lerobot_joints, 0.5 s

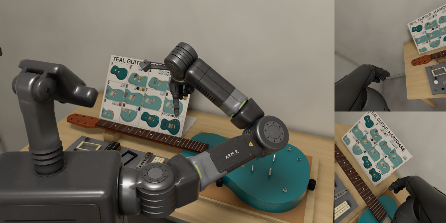R joints 99 62 -52 119 79 -106 54, 428 -280 280, 0 0 -100, 100 -6 0, 90, tips 15 -6 124, 24 97 126, 6 100 125, -10 41 67, -22 39 60. L joints 137 51 -67 95 95 -115 46, 389 269 460, 1 -1 -100, -100 0 -1, 96, tips 15 12 123, 21 -106 124, 4 -106 125, -13 -107 122, -28 -104 102. Torso joints 232. Base. Camera -529 -263 817, 86 2 -51, 1 -100 -2
{"right_j1.pos": 99.5, "right_j2.pos": 62.0, "right_j3.pos": -52.3, "right_j4.pos": 119.3, "right_j5.pos": 79.2, "right_j6.pos": -105.7, "right_j7.pos": 53.6, "right_grip.pos": 93, "right_thumb_x.pos": 15.3, "right_thumb_y.pos": -5.9, "right_thumb_z.pos": 124.4, "right_index_x.pos": 23.5, "right_index_y.pos": 97.4, "right_index_z.pos": 125.6, "right_middle_x.pos": 6.0, "right_middle_y.pos": 100.1, "right_middle_z.pos": 125.2, "right_ring_x.pos": -10.3, "right_ring_y.pos": 40.5, "right_ring_z.pos": 66.8, "right_little_x.pos": -21.6, "right_little_y.pos": 38.6, "right_little_z.pos": 60.2, "left_j1.pos": 136.6, "left_j2.pos": 51.1, "left_j3.pos": -67.1, "left_j4.pos": 95.1, "left_j5.pos": 95.2, "left_j6.pos": -115.1, "left_j7.pos": 46.0, "left_grip.pos": 100, "left_thumb_x.pos": 15.0, "left_thumb_y.pos": 12.0, "left_thumb_z.pos": 123.1, "left_index_x.pos": 21.1, "left_index_y.pos": -105.7, "left_index_z.pos": 124.2, "left_middle_x.pos": 4.0, "left_middle_y.pos": -106.2, "left_middle_z.pos": 125.3, "left_ring_x.pos": -12.6, "left_ring_y.pos": -106.9, "left_ring_z.pos": 121.5, "left_little_x.pos": -28.2, "left_little_y.pos": -104.4, "left_little_z.pos": 102.2, "t1.pos": 232.1, "forward.pos": 0.0, "left.pos": 0.0, "turn_left.pos": 0.0}

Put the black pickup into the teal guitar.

{"right_j1.pos": 102.4, "right_j2.pos": 45.3, "right_j3.pos": -70.4, "right_j4.pos": 118.0, "right_j5.pos": 68.3, "right_j6.pos": -103.6, "right_j7.pos": 76.5, "right_grip.pos": 89, "right_thumb_x.pos": 15.4, "right_thumb_y.pos": -3.7, "right_thumb_z.pos": 124.5, "right_index_x.pos": 23.7, "right_index_y.pos": 95.7, "right_index_z.pos": 125.5, "right_middle_x.pos": 6.0, "right_middle_y.pos": 97.0, "right_middle_z.pos": 125.2, "right_ring_x.pos": -10.4, "right_ring_y.pos": 40.6, "right_ring_z.pos": 66.6, "right_little_x.pos": -20.6, "right_little_y.pos": 38.6, "right_little_z.pos": 59.2, "left_j1.pos": 136.5, "left_j2.pos": 51.2, "left_j3.pos": -67.1, "left_j4.pos": 95.2, "left_j5.pos": 95.3, "left_j6.pos": -115.0, "left_j7.pos": 46.0, "left_grip.pos": 100, "left_thumb_x.pos": 15.0, "left_thumb_y.pos": 12.0, "left_thumb_z.pos": 123.1, "left_index_x.pos": 21.1, "left_index_y.pos": -105.6, "left_index_z.pos": 124.2, "left_middle_x.pos": 4.0, "left_middle_y.pos": -106.2, "left_middle_z.pos": 125.3, "left_ring_x.pos": -12.6, "left_ring_y.pos": -106.9, "left_ring_z.pos": 121.5, "left_little_x.pos": -28.2, "left_little_y.pos": -104.4, "left_little_z.pos": 102.2, "t1.pos": 232.5, "forward.pos": 0.1, "left.pos": 0.1, "turn_left.pos": 0.0}
